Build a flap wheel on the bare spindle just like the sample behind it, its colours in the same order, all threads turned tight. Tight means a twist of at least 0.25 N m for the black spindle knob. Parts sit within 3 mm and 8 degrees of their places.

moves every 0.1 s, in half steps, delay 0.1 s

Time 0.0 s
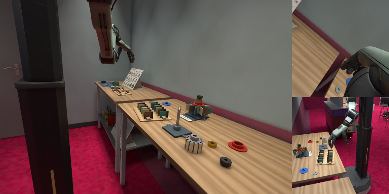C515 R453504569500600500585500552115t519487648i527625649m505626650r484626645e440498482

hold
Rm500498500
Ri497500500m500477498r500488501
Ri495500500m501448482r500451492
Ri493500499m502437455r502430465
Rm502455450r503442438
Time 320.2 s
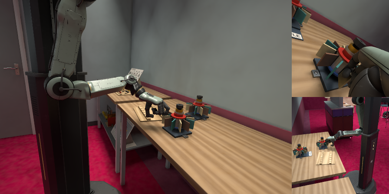C515 R524580436525597492592474469029t522523629i522591630m508552589r487548580e412534393

R499484509
R500460512
R501434510
R493420508
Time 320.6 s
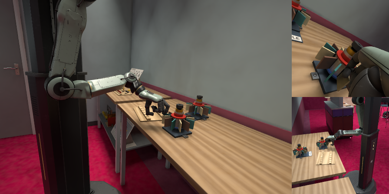C515 R523574437525597492592474469029t522523629i522591630m508552589r487548580e414535393

R481416508
R477426507
R480440507
R486464503
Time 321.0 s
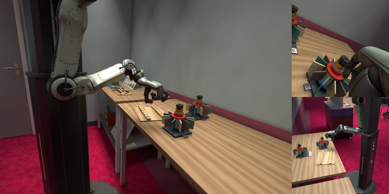C515 R520556439525596492592474469029t522523629i522591630m508552589r487548580e416535393

hold
hold
R502500501
hold
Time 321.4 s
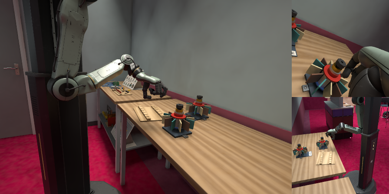C515 R518554439525597492592474469029t522523629i522591630m508552589r487548580e417535393

hold
hold
hold
hold
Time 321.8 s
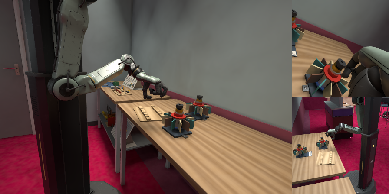C515 R519553439525597492592474469029t522523629i522591630m508552589r487548580e417535393

hold
hold
hold
hold
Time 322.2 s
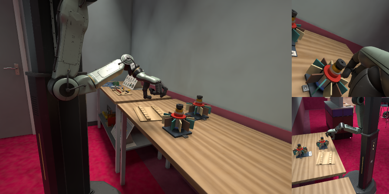C515 R519553439525597492592474469029t522523629i522591630m508552589r487548580e417535393

done
